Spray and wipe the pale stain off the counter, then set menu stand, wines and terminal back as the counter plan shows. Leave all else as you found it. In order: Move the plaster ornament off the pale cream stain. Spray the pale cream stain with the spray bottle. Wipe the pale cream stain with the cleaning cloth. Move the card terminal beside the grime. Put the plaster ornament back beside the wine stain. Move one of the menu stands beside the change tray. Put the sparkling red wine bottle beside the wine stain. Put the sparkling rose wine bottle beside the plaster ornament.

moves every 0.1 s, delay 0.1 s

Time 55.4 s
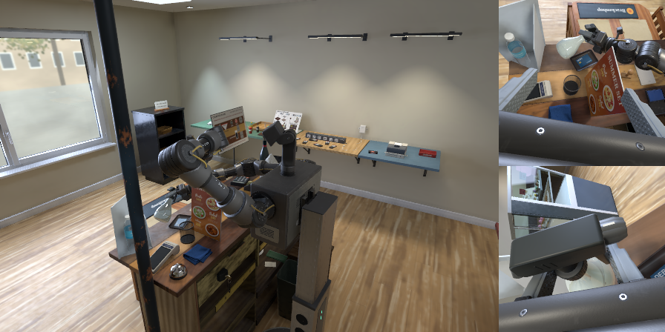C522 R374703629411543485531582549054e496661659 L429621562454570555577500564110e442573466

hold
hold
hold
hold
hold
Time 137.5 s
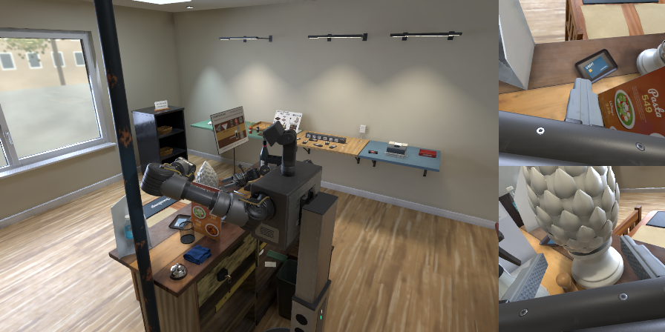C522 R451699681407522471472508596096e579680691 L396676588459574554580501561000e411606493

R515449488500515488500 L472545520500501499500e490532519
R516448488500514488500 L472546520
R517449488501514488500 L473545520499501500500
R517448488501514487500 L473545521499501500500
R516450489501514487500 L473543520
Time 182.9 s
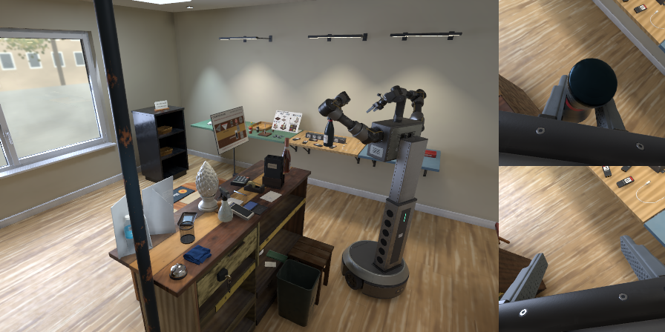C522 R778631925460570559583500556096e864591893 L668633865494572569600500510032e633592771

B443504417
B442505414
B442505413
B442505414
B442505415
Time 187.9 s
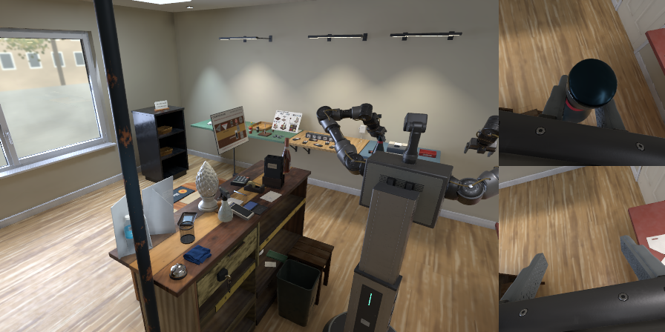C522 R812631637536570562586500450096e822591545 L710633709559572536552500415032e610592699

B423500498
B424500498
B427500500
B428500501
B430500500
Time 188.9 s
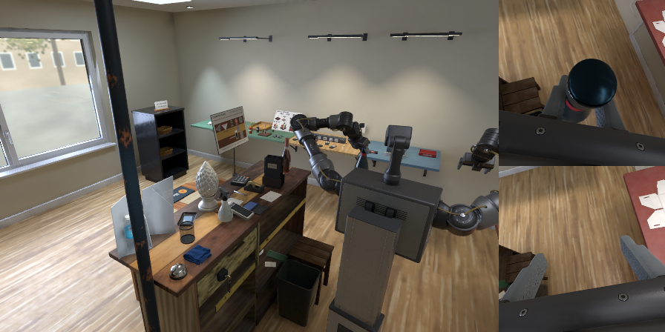C522 R765631578536569562586500450096e775591487 L662633651559572536552500415032e563592641

B449500500
B453500500
B456500500
B461500500
B465500500
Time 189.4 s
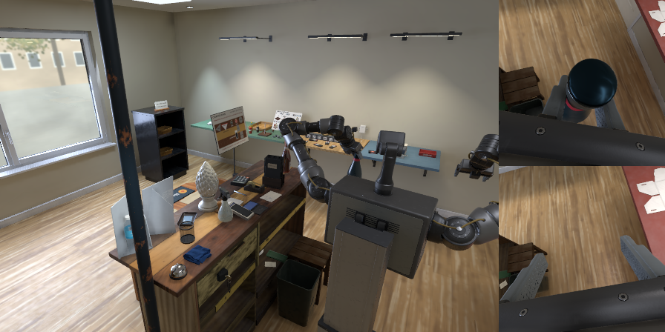C522 R749631557536569562587500450096e758591466 L646633630559572536552500415032e547592620

B470500500
B474500500
B480500500
B484500501
B489500501
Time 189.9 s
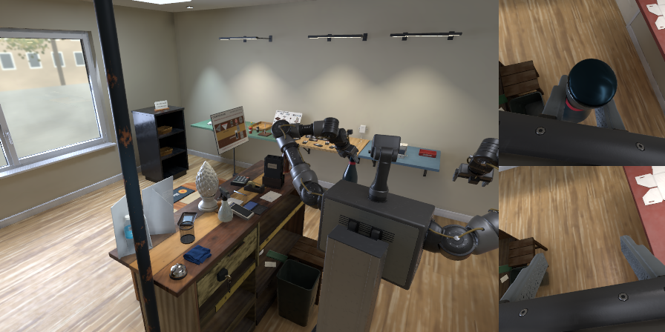C522 R739630545536569562586500450096e749591454 L636633618559572536552500415032e537592609

B494500501
B499500503
B501500508
B503500516
B504500524
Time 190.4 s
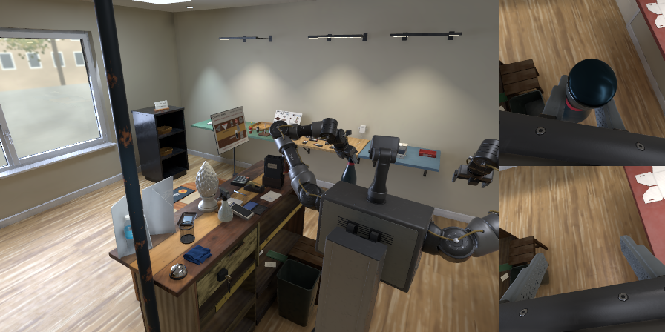C522 R737631544536569562587500450096e747591453 L634633616559572536552500415032e535592606

B505500531
R497499500 L496496498 B506500538
B507500544
B509500551
L499496499 B510500557
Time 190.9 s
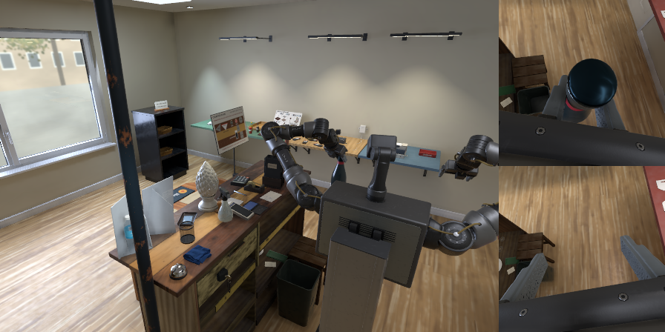C522 R730631561528569566592500461096e750591472 L619633621554572543562500422032e522592599

L499496499 B511500563
B511501568
R498499499 B512501573
B513501577
B514501580
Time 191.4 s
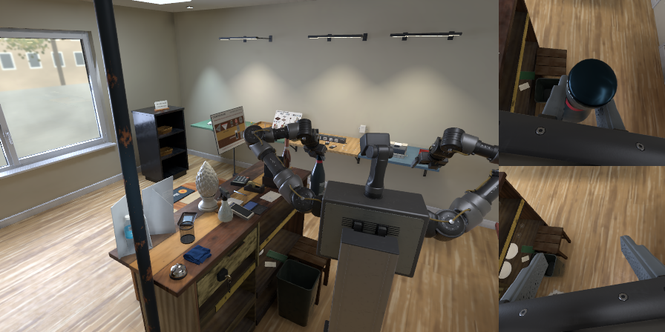C522 R711631593512570571599500483096e751591510 L589633625543572554578500438032e499592581

L499496497500499500500 B514501583
L500496497 B514501586
B515501587
B515501587
B515501589
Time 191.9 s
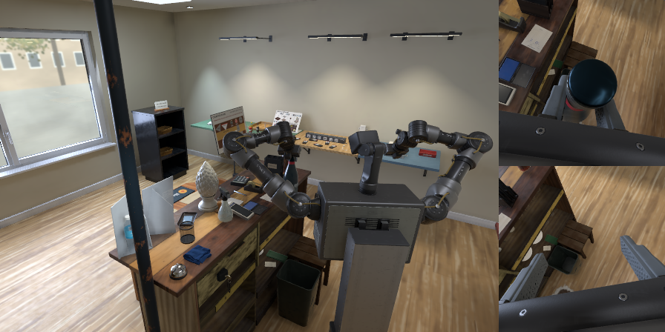C522 R675631625491570571599500513096e738591558 L550633620524573564594500465032e477592551

B515501589
B515501587
B514501584
B513501582
B513501579
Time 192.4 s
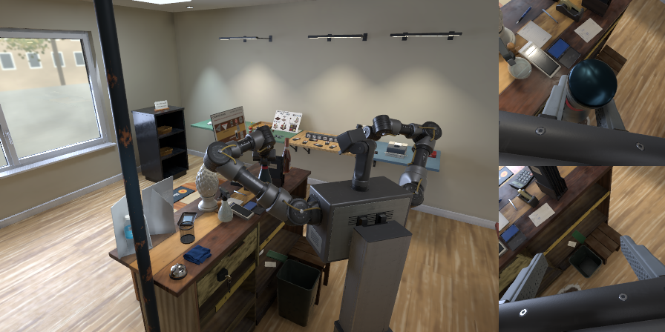C522 R630631646469570565590500543096e711591602 L512633602503573569600500495032e465592515

B513501576
B512501571
B511501566
B510501558
B510501553
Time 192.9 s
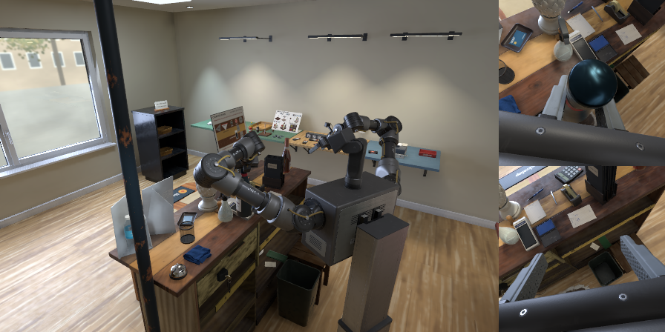C522 R588631652453570554576500565096e678591631 L486633578485573567598500522032e464592481

R504499499 L504495499 B508501547
B507501539
B505500531
R504499499 B504500524
B503500518
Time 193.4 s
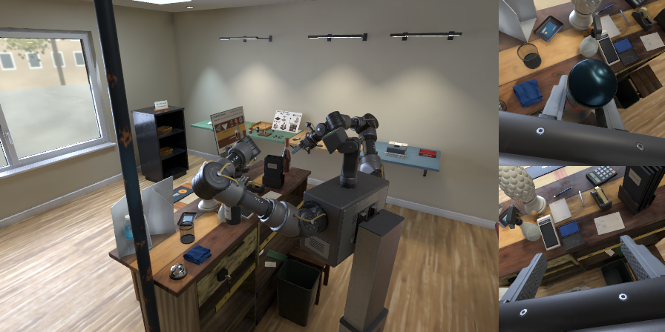C522 R562631650445570546564500577096e654591644 L474633561474573564593500537032e467591462

R504499500 L504496500501501500500 B502500510
hold
hold
hold
L502495498500500501500
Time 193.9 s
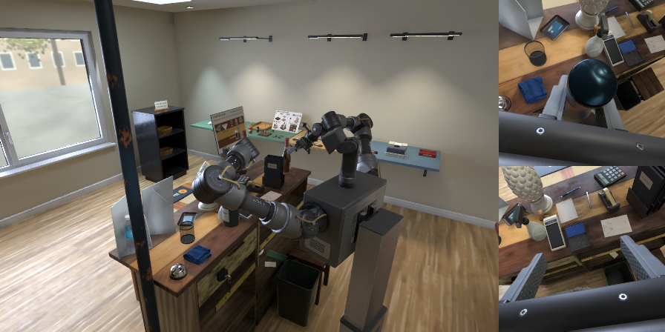C522 R557631649443570544561500579096e649591646 L472633557473572564592499540032e468592458

hold
hold
hold
hold
hold
B505500500
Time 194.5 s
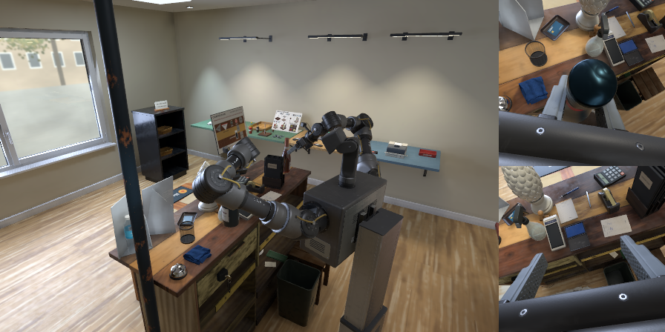C522 R558631649443570544562500579096e649591646 L472633557473572563592500540032e468592458

B516500500
B529500500
B540500500
B550500500
B558500500
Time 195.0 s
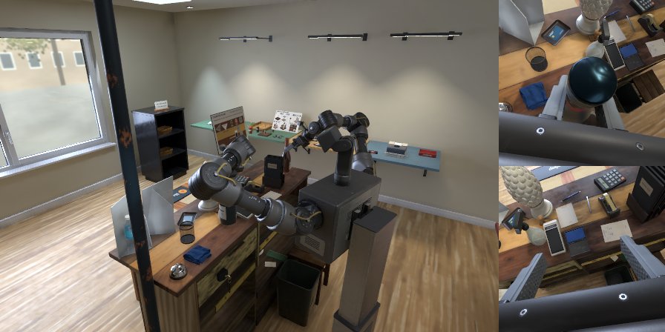C522 R552630655443569545562500579096e642591654 L466632564472572564592500540032e461592466

B565500500
B567500500
B567500500
B565500500
B561500500
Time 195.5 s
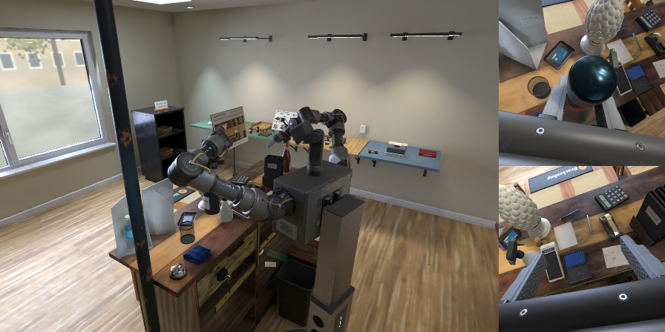C522 R528631681443570544562500579096e620591678 L442633589472572564592500540032e438592489

B554500500
B545500500
B534500500
B521500500
B510500500
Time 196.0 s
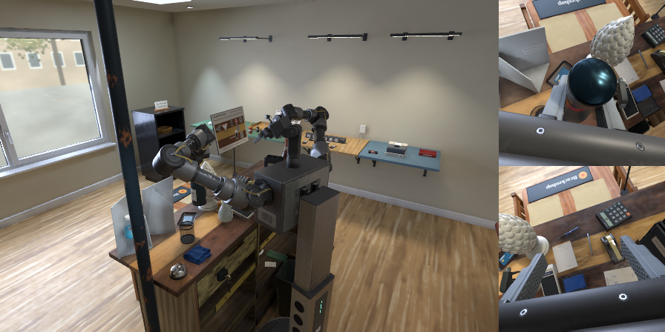C522 R509631701444570544562500579096e602591697 L423634609473572563592500540032e420592509

hold
hold
hold
hold
hold
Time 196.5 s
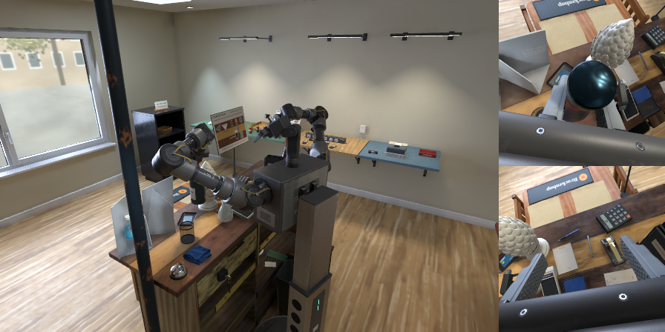C522 R509630701443569544562500579096e600591698 L423633609473572563592500540032e419592510

hold
hold
hold
hold
hold
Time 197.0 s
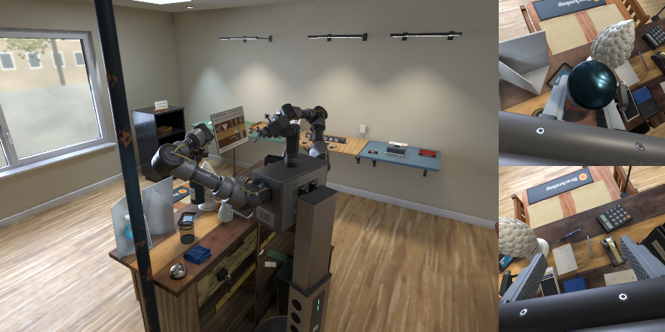C522 R508631702443570544562500579096e600591698 L422633610473572563592500540032e419592510

L500498503500501500500
L497501508501503500500
L494504515501506500500
L492506521501509501500
L488510529501512501500
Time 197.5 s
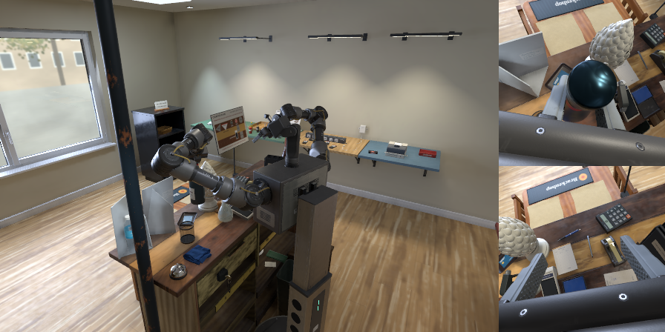C522 R508631702443570544562500579096e600591698 L421635613475572564593500536032e417594512

L486513537501514500500
L483516542501516499500
L481517545501518500500e489517529
L480519543501518500500e490516530
L479520541501518500500e492516533
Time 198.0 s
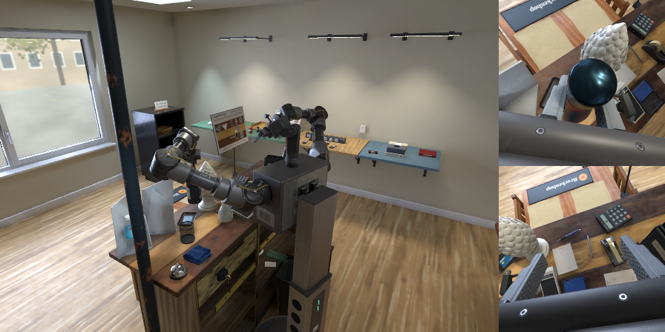C522 R508631702443570544562500579096e600591698 L413643631491573568599500513032e411602523

L479522538502519500500e493517535
L478524535502519501500e495517537
L478524533502519501500e498514541
L479522533501519501500
L483517536501519500500
